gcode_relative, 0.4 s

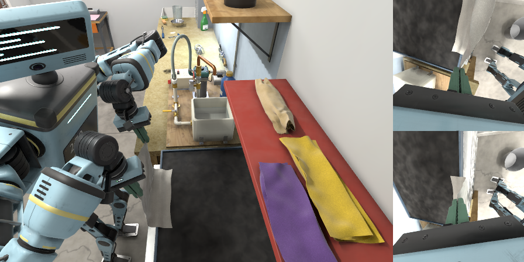R 390 -251 180, 25 10 -96, -90 -34 -27, 2. L 356 -35 182, 28 4 -96, -95 -14 -28, 2. Base. Camera 590 -599 746, -6 74 -67, 100 9 0

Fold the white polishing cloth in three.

T1 G91 G1 X27.8 Y4.4 Z-2.8 A1.2 B-3.1 C0.0 S0.1
T2 G91 G1 X27.0 Y4.2 Z-2.7 A0.6 B-3.2 C0.0 S0.2
